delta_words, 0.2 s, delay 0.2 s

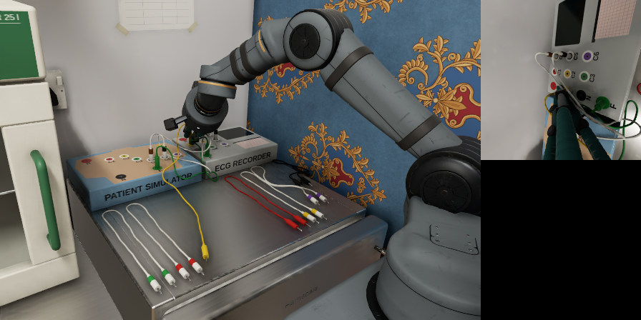R -114 365 954, -26 67 69, 93 36 0, 12. Camera 451, 2 41 91, 100 -5 0

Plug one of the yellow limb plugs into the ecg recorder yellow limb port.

R down 12 away 2 tipnear 1 tipright 1 close 12
